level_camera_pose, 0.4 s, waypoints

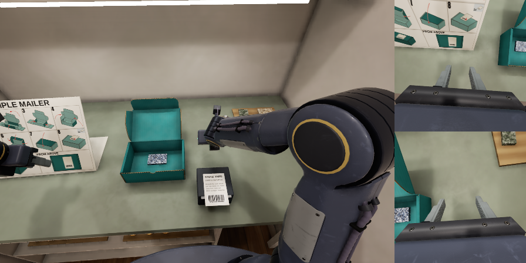R 57 539 469, -2 82 57, 100 0 3, 69. L -472 446 297, -2 91 41, 100 0 6, 40. Base. Head -4 46. Camera 1505, 0 72 69, 100 0 0
R514635367498582557600500503069 L382612324498591541600500506040 B500500500 E500500

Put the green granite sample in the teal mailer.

R537639396501582557600500498069
